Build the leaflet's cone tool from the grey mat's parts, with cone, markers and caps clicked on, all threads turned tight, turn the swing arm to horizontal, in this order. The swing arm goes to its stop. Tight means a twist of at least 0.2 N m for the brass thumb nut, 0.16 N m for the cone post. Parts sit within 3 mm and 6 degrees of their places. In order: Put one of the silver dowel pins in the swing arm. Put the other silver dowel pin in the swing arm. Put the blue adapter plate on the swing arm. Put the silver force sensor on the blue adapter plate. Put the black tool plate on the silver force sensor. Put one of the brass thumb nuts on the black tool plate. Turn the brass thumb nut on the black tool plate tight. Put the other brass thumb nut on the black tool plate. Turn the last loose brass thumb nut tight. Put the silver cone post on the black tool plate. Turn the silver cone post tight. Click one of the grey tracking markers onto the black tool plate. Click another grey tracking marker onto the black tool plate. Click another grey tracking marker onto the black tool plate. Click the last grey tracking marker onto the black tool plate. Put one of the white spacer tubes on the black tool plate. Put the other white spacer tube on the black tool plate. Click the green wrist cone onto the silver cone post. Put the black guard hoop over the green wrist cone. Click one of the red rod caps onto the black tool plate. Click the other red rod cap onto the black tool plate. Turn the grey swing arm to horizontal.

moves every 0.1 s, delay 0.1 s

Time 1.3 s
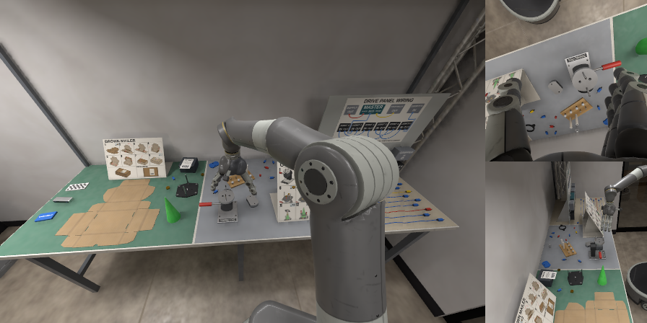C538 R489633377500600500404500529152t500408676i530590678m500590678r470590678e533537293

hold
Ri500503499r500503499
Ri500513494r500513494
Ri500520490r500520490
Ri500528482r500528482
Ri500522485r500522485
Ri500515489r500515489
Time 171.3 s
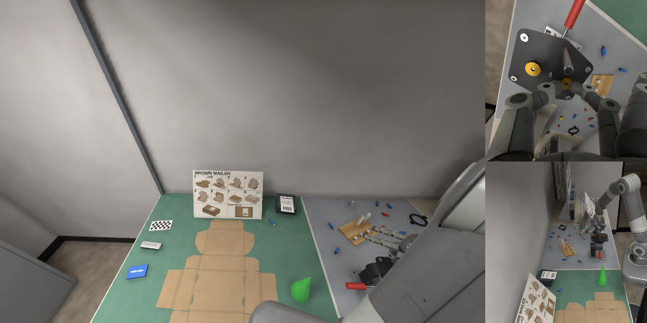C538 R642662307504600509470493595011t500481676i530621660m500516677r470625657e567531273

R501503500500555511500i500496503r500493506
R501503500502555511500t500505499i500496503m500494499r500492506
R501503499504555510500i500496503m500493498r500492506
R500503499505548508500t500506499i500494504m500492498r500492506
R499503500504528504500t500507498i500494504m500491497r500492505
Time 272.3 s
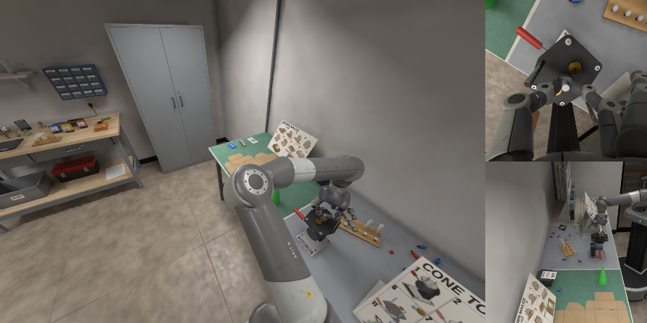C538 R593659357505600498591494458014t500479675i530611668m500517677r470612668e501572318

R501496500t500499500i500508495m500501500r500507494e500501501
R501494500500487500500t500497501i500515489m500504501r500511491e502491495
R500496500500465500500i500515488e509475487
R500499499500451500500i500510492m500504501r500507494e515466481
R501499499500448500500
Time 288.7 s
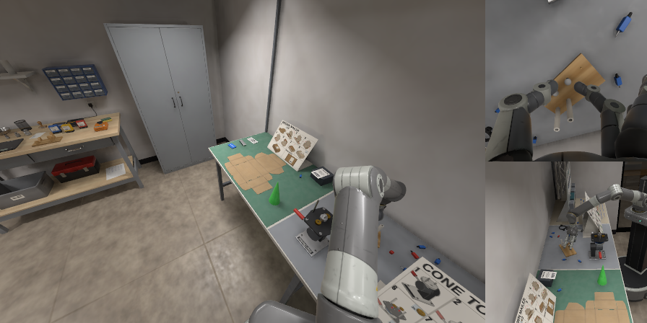C538 R654698369499600503488497599028t500474676i530625657m500524678r470624657e578581327

R509519505e508517503
R504511502501499499500e502510503
hold
hold
hold
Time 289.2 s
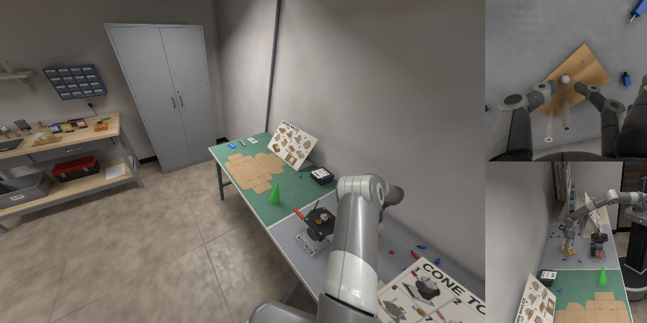C538 R660706371499600504485496599028t500474676i530625657m500524678r470624657e584589329

hold
hold
R499505500
R499511500
R500514500
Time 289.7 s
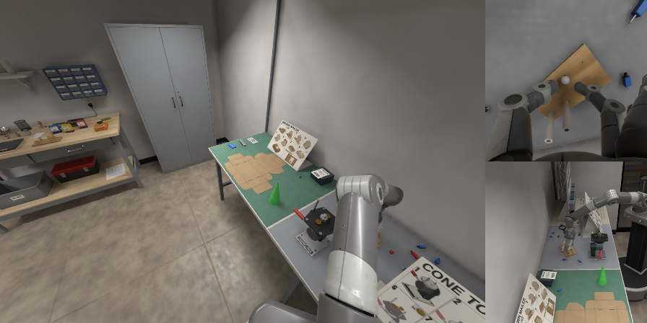C538 R660707372499600504485496599028t500474676i530625657m500524678r470624657e583589329

R501512500
R500510499
R500508500
hold
R500501500
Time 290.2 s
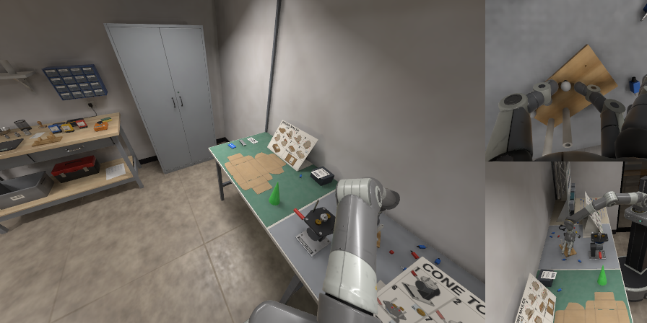C538 R660713371499600504485496599028t500474676i530625657m500524678r470624657e585593330

Rt500503500m500496500
Rt500504500m500495500
Rt500504500m500495500
Rt500504500m500495500
Rt500504500m500495500
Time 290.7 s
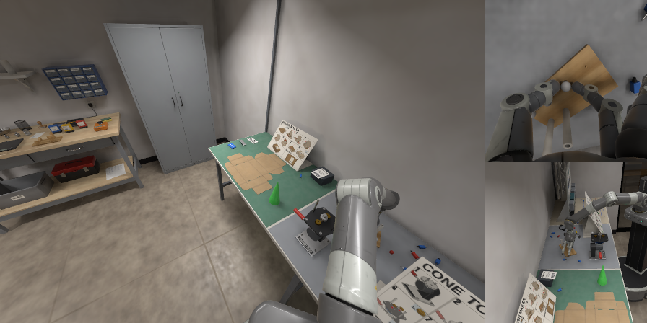C538 R660713371499600504485496599020t500477675i530625657m500520678r470624657e585593330

Rt500504500m500495500
Rt500500501m500498499
Rt500508497i500496503m500486494r500497503
Rt500517493i500493506m500474487r500494505
Rt500523489i500493506m500466482r500493506
Ri500492506m500468483r500492506
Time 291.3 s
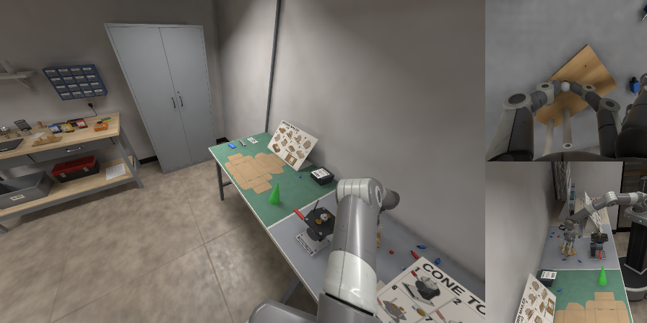C538 R660713371499600504485496599014t500479676i530623659m500516677r470623658e585593330

Rt500523489i500492506r500492506
Ri500492506r500492506
Ri500492505r500492505
Ri500492505r500492505
R500499500i500492505r500492505
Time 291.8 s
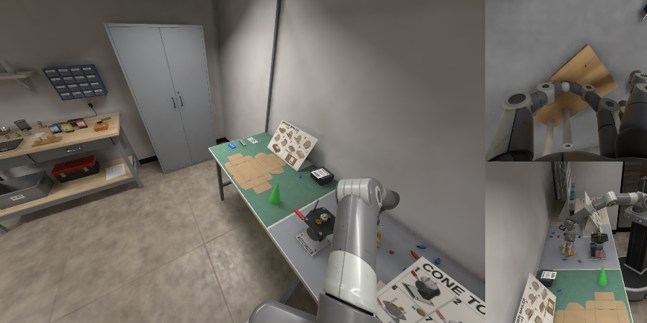C538 R660713371499600504485496599012t500480675i530610668m500515677r470610668e585593330

R500496500i500492505m500468484r500492505
R500493500i500492504r500492504
R500491500i500496502r500493503
R499489500i500497501r500495502
R496484500500499500500i500497501r500496502
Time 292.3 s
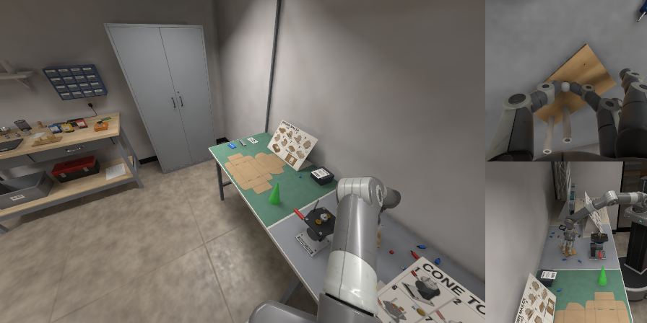C538 R660711371499600504485496599012t500480675i530598675m500515677r470598675e584592329

R492479501500498500500
R485474502500496500500
R477470502500494501500e479475498
R469466503500493501500e474470496
R465463503499491500500e472467492
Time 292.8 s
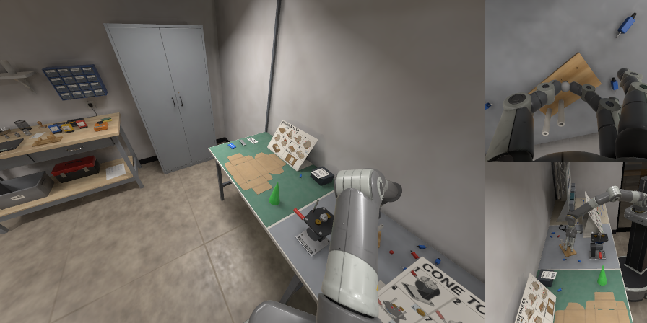C538 R654700372499600505480495598012t500480675i530595676m500515677r470594676e578581328

R463462502499490500500e471467489
R462462502499490500500e471468487
R461462503499489501500e472469485
R461462504499489501500
R460463503499489501500
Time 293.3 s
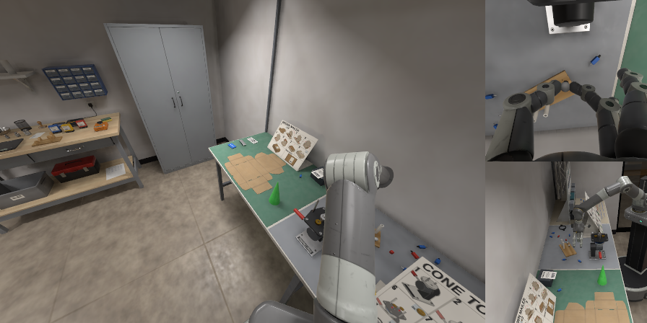C538 R633678374499600505461495592012t500480675i530595676m500515677r470594677e562562321

R460464502499489500500
R461468500499490500500
R462473498499491501500
R467481497499492501500e482485483
R472488496499494501500
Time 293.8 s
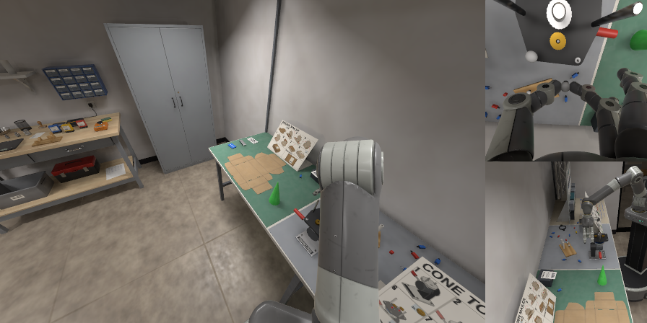C538 R611659374498600504444495583012t500480675i530595676m500515677r470594677e549547309

R479498497499496500500
R487505498499497500500
R494505499
hold
hold
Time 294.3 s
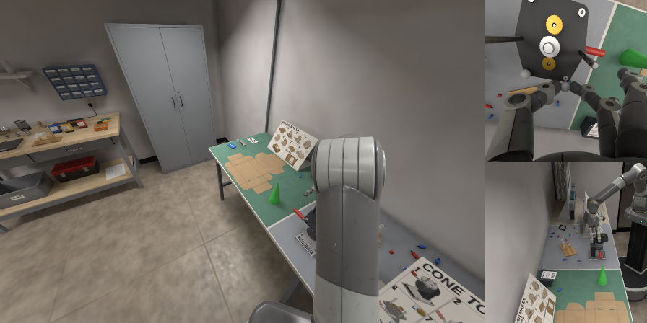C538 R601658373497600503438496578012t500480675i530595676m500515677r470594677e544544305

hold
R500505500
R500509500
R500509500
R500508500t500523489i500499500m500469485
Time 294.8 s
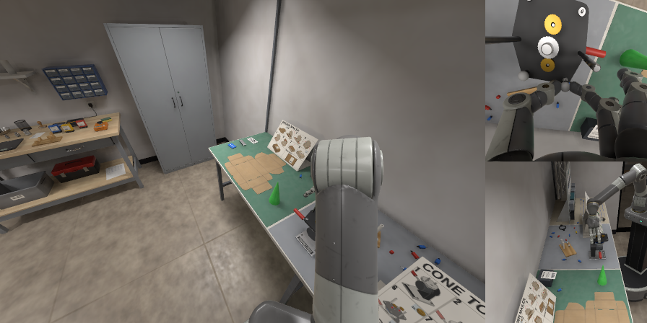C538 R601660373497600503438496578012t500480675i530595676m500515677r470594677e544545306

R500506500501500500500
R500504500
R500503500
R500504500
R499505501
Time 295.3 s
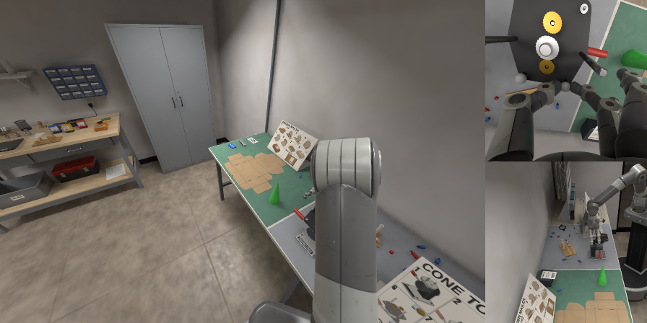C538 R601663373497600504438495578012t500480675i530594676m500515677r470594677e545546307

R499506501
R499509501
R499510501
R499511501t500521491m500466482
hold
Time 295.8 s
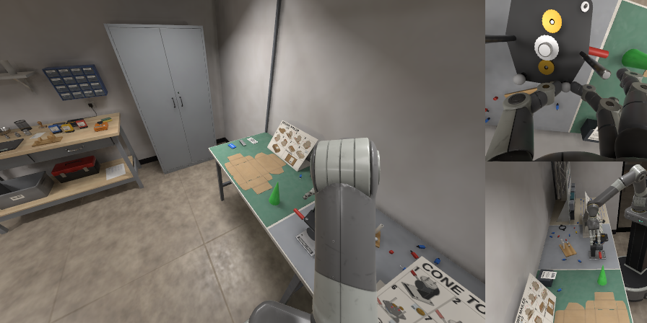C538 R601664374498600504438495578012t500481674i530594676m500516677r470594677e545546308

R499511501
R499510501
R499506501
R499502501
R499500500
R499498500
R499497500
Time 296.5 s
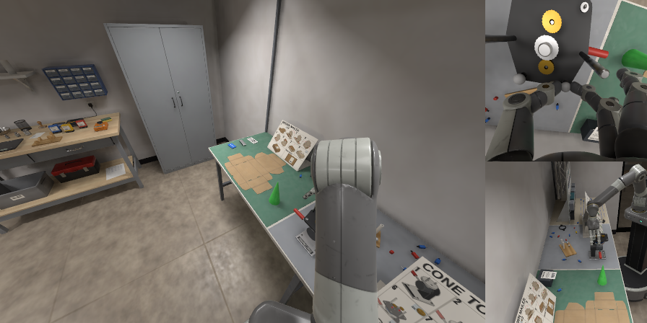C538 R601664373497600504438496578012t500481675i530594676m500516677r470594677e545546307

R499496500
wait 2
R499498500
R499500500t500517493m500475488
Rt500506498m500491497
R499500500t500499500m500501500
Rt500498500m500502500
